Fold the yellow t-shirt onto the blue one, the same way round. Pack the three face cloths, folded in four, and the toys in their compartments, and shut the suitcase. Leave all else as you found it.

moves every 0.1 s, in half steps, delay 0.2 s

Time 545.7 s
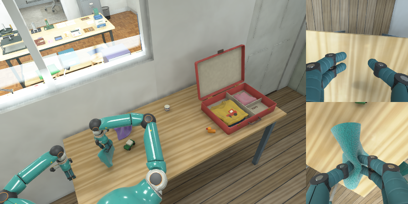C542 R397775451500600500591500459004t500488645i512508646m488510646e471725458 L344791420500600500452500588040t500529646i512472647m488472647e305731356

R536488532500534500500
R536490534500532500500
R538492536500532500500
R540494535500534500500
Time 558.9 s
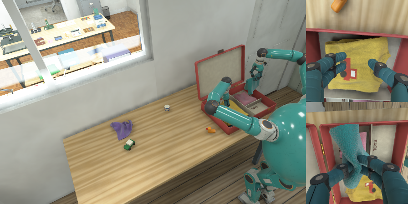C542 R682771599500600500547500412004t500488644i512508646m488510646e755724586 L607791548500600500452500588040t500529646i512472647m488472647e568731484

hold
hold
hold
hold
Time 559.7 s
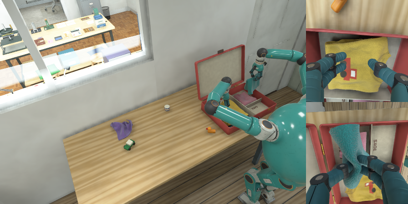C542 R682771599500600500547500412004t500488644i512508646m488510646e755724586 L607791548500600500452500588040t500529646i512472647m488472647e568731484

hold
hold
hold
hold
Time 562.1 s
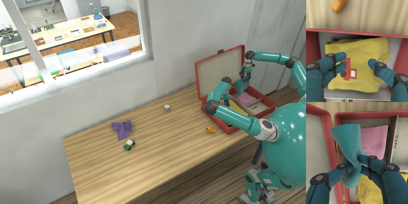C542 R667784614500600500548500412004t500488644i512508646m488510646e738732590 L607791548500600500452500588040t500529646i512472647m488472647e568731484

R497532508
R498532504
R498532500
R502532496
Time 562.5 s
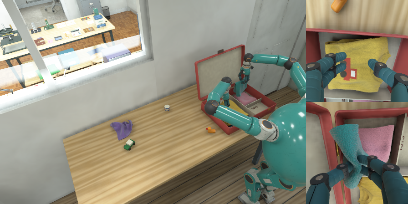C542 R666791616500600500548500412004t500488644i512508646m488510646e737735591 L607791548500600500452500588040t500529646i512472647m488472647e568731484

R505530492
R507528488
R509530485e512502503
R509526483
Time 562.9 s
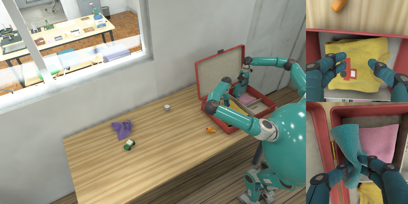C542 R667798615500600500548500412004t500488644i512508646m488510646e738738591 L606791548500600500452500588040t500529646i512472647m488472647e568731484

R509522483
R511524481
R511522479
R513520479
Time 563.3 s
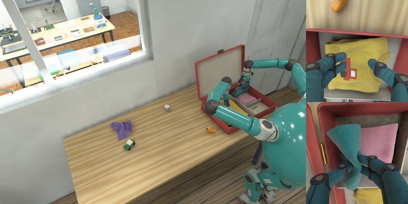C542 R669804611500600500548500412004t500488644i512508646m488510646e741739592 L607791548500600500452500588040t500529646i512472647m488472647e568731484

R513522477
R512520475
R513518477
R513518477
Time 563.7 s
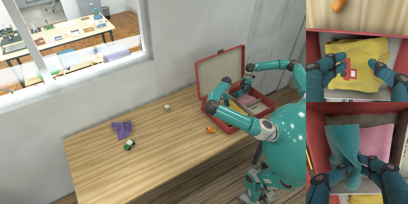C542 R671808606500600500548500412004t500488644i512508646m488510646e744740592 L607791548500600500452500588040t500529646i512472647m488472647e568731484

R512518475
R514518475
R514516475
R512516475
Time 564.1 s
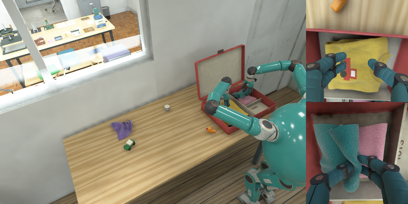C542 R674812601500600500548500412004t500488644i512508646m488510646e748741592 L607791548500600500452500588040t500529646i512472647m488472647e568731484

R512514475
R514514475
R514514475
R509508485
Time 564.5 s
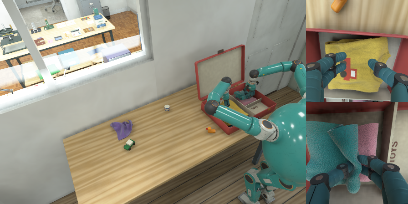C542 R677816595500600500548500412004t500488644i512508646m488510646e751742592 L606791548500600500452500588040t500529646i512472647m488472647e568731484

hold
hold
hold
hold
hold
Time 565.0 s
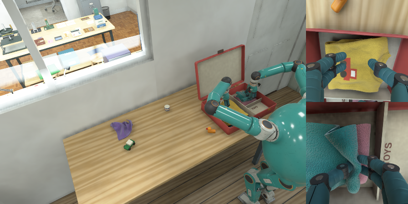C542 R679818592500600500548500412004t500488644i512508646m488510646e752742592 L606791548500600500452500588040t500529646i512472647m488472647e568731484

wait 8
R500498498t500525485i500480490m500480490
R500496500500498500500t500514492i500491495m500491495
R500494500t500497499i500506499m500505499
R500494500t500489501i500514501m500512501
R500496500t500488502i500514501m500513501
R500496500t500489502i500512501m500511501
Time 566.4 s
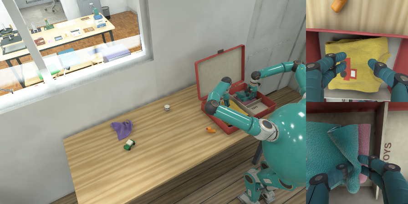C542 R679817592500600500549500413007t500487644i512510646m488511645e752742592 L607791548500600500452500588040t500529646i512472647m488472647e568731484

R500494500t500497500i500504500m500504500
R500494500
Ri500498500m500498500
Rt500501500
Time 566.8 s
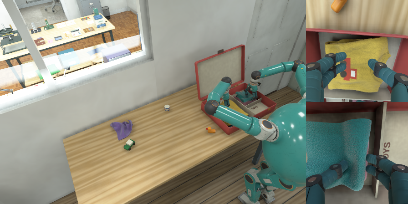C542 R679816592500600500549500413032t500475646i512524647m488524646e753741592 L607791548500600500452500588040t500529646i512472647m488472647e568731484

hold
hold
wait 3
R500474500
R500450498e503470492
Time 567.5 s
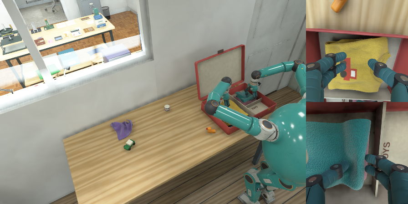C542 R679815592500600500549500413029t500476645i512523647m488522646e753741592 L607791548500600500452500588040t500529646i512472647m488472647e568731484

R502440496498502500500
R502442496
R502444498
R504444498
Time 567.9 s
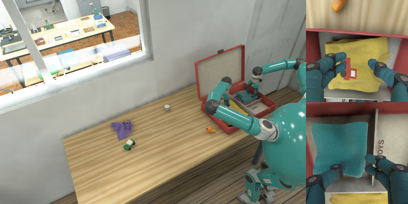C542 R679805591500600499548499412029t500476645i512523647m488522646e754736590 L607791548500600500452500588040t500529646i512472647m488472647e568731484

R506444496
R506442496
R506442496
R508444495
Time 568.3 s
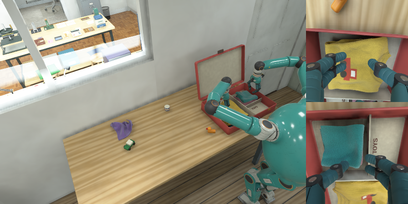C542 R680791591500600499548500412029t500476645i512523647m488522646e755731588 L607791548500600500452500588040t500529646i512472647m488472647e568731484

R508444495
R508448495
R506468496
hold
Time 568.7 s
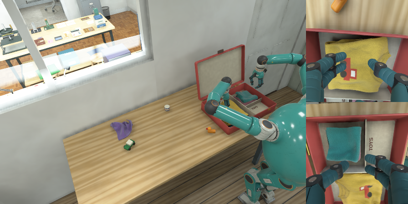C542 R682780590500600499548500412029t500476645i512523647m488522646e756727587 L607791548500600500452500588040t500529646i512472647m488472647e568731484

hold
hold
hold
B500502500
B500504500
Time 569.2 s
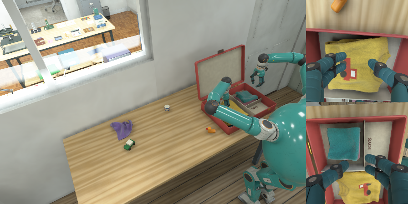C542 R682777590500600499548499412029t500476645i512523647m488522646e757726586 L607791548500600500452500588040t500529646i512472647m488472647e568731484

R498500500 B500506500
B500508500
B500510500
B500512500
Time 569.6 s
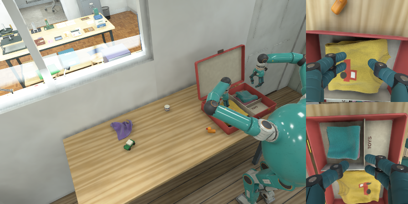C542 R680777589500600499548499412029t500476645i512523647m488522646e755726585 L604791547500600500452500588040t500529646i512472647m488472647e566731483

B500515500
B500517500
B500518500
B500519500
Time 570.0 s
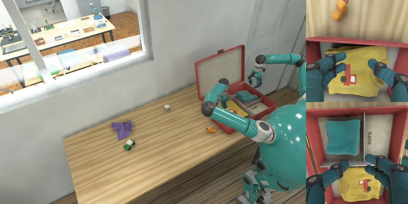C542 R676777586500600499548499412029t500476645i512523647m488522646e751726583 L600791544500600500452500588040t500529646i512472647m488472647e562731481

B501521500
B501523501
B500525501
B500527500
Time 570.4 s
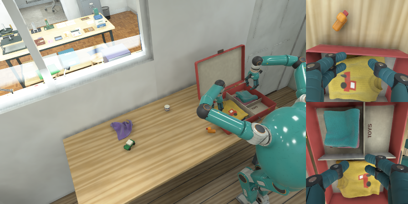C542 R666777581500600499548499412029t500476645i512523647m488522646e741726578 L591791539500600500452500588040t500529646i512472647m488472647e552731475

B500528500
B500530500
B500531500
B501532500
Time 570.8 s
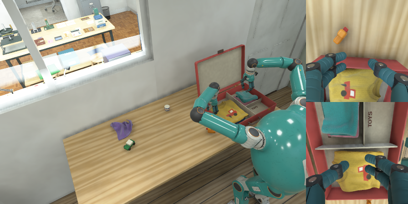C542 R655777575500600499548499412029t500476645i512523647m488522646e730726572 L580791533500600500452500588040t500529646i512472647m488472647e541731469

B501533500
B500534500
B500535501
B500537501
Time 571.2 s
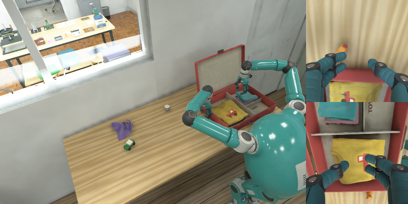C542 R644777569500600499548499412029t500476645i512523647m488522646e720726567 L568791527500600500452500588040t500529646i512472647m488472647e532731464

B500537500
B501538500
B501538500
B500539500
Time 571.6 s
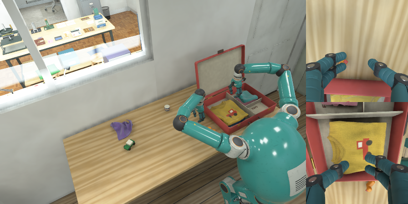C542 R629777561500600499548499412029t500476645i512523647m488522646e706726559 L554791519500600500452500588040t500529646i512472647m488472647e517731456

B500539500
B500540501
B500540501
B501539500
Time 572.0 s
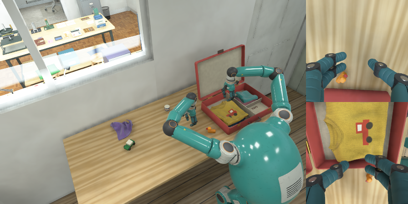C542 R614777553500600499548499412029t500476645i512523647m488522646e690726551 L538791511500600500452500588040t500529646i512472647m488472647e502731448

B501539500
B500540500
B500540500
B500539500
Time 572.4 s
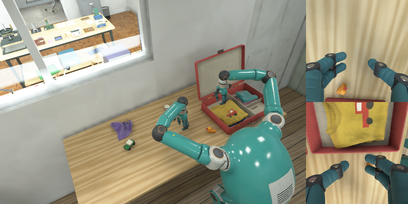C542 R596777544500600499548499413029t500476645i512523647m488522646e671726540 L521791502500600500452500588040t500529646i512472647m488472647e483731437

B501538501
B501537501
B500537500
B500537500
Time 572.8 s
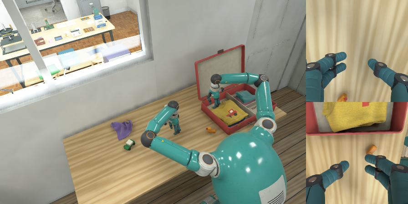C542 R583777536500600499549499413029t500476645i512523647m488522646e659726534 L507791494500600500452500588040t500529646i512472647m488472647e471731431

B500535500
B500534500
B501534500
B501532500
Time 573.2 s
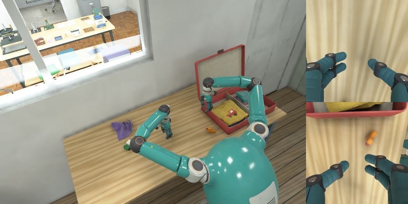C542 R569777528500600499549499413029t500476645i512523647m488522646e645726527 L493791486500600500452500588040t500529646i512472647m488472647e457731423

B500531500
B500529501
B500528501
B500526500
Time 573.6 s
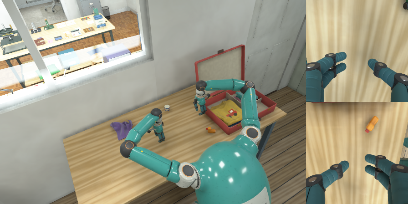C542 R556777522500600499549499413029t500476645i512523647m488522646e632726520 L481791480500600500452500588040t500529646i512472647m488472647e444731416

B500525500
B500524500
B501522500
B501520500
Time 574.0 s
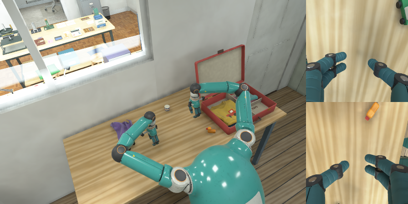C542 R545777515500600499549499413029t500476645i512523647m488522646e619726513 L469791473500600500452500587040t500529646i512472647m488472647e432731409

B500518500
B500516500
B500514500
B500512500
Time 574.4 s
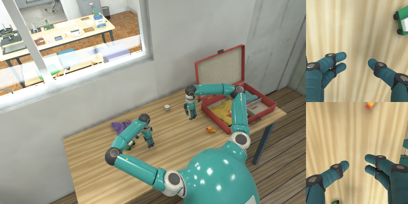C542 R537777512500600499549499413029t500476645i512523647m488522646e612726509 L462791469500600500452500587040t500529646i512472647m488472647e424731405

B500510500
B500508500
B500506500
B500504500
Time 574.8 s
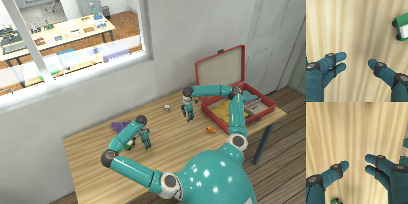C542 R534777510500600499549499413029t500476645i512523647m488522646e609726507 L458791467500600500452500587040t500529646i512472647m488472647e421731403

hold
B500502499
B500505494
B500511488
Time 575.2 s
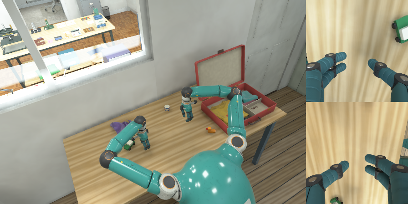C542 R532777509500600499549499413029t500476645i512523647m488522646e607726506 L457791467500600500452500587040t500529646i512472647m488472647e419731402

B500516482
B500520477
B500524472
B501528467
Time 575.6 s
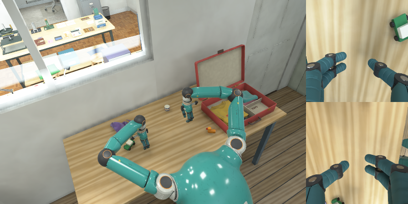C542 R533777507500600499545499411029t500476645i512523647m488522646e607726502 L456791468500600500455500589040t500529646i512472647m488472647e416731405

B501531464
B501534461
B501535459
B501536458
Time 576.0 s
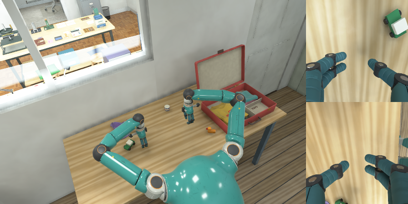C542 R534777503500600499535499406029t500476645i512523647m488522646e608726491 L454791472500600500465500594040t500529646i512472647m488472647e408731413

B501536458
B501535458
B501534460
B501532463
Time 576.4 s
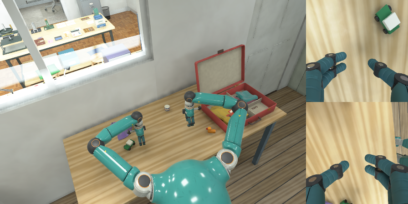C542 R535777497500600499523499403029t500476645i512523647m488522646e606726476 L451791477500600500477500597040t500529646i512472647m488472647e398731424

B500529466
B500526470
B500522474
B500517480
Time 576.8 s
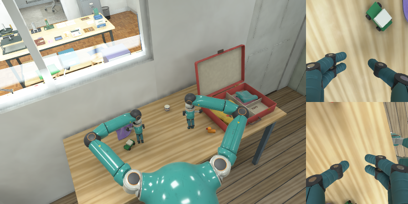C542 R535777491500600499511499401029t500476645i512523647m488522646e603726460 L449791482500600500489500599040t500529646i512472647m488472647e390731437

B500512485
B500507491
hold
hold
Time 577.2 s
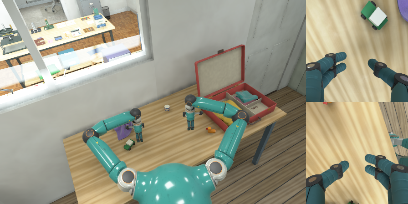C542 R535777489500600499506499400029t500476645i512523647m488522646e602726455 L449791484500600500494500600040t500529646i512472647m488472647e387731442

L496500504i500499500
L473500520500492500500t500502500i500498500m500498500
L448500535500486500500
L439500542500484500500t500501500
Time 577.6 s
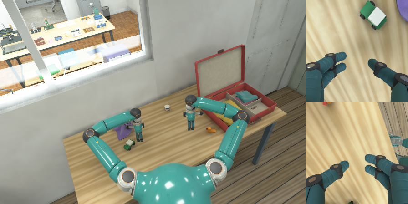C542 R536777489500600499506499400029t500476645i512523647m488522646e601726454 L448791485500600500494500600040t500529646i512472647m488472647e387731442

L439500544500484500500
L441500544500484500500
L439500544500482502500
L439500544500482502500
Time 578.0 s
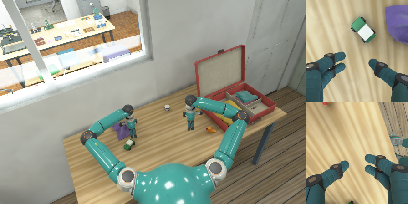C542 R536777489500600499506499400029t500476645i512523647m488522646e601726454 L435791494500600500481500598043t500531646i512471647m488470647e384733440

L441500544500484500500
L439500544500484500500
L439500544502484502500
L441500544502484502500e508498507
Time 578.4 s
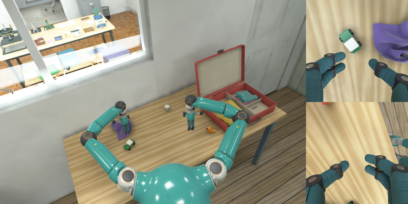C542 R536777489500600499506499400029t500476645i512523647m488522646e601726454 L421791504500600499468501595043t500531646i512471647m488470647e383735440

L441500544500484500500
L441500546500482500500
L444502540500484502500
L465500524
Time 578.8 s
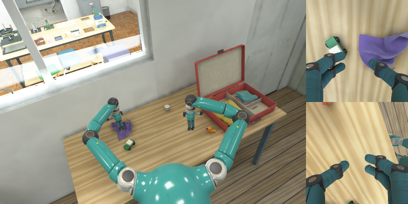C542 R536777489500600499506499400029t500476645i512523647m488522646e601726454 L408791514501600499457501590043t500531646i512471647m488470647e385735442

L488500507502498500500
hold
hold
hold
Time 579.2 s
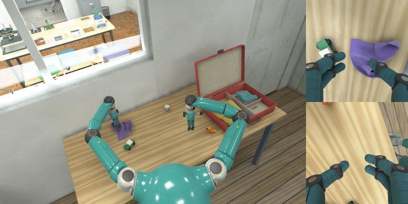C542 R536777489500600499506499400029t500476645i512523647m488522646e601726454 L402791518500600500452500588043t500531646i512471647m488470647e388737445

hold
L500498502
hold
L502500502
hold
